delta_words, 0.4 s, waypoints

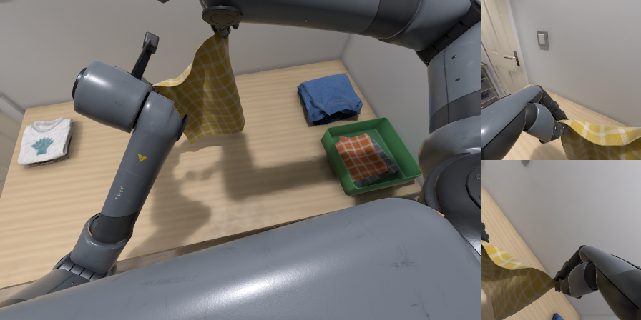R -37 265 425, 19 98 10, -38 -2 92, 0, tips 15 44 123, 24 51 125, 6 51 126, -13 47 121. L -198 367 363, 29 81 50, 88 -2 -47, 0, tips 15 -39 124, 24 -51 125, 6 -50 125, -13 -47 121. Base. Camera 667, 0 89 46, 100 0 0

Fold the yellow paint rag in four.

R right 11 down 12 near 6 tipnear 2 open 1t506528487i498483492m500489494r500500500 L left 1 up 5 near 9 tipnear 5 cw 6 tipleft 2t506471487i499518492m500510494r499500500
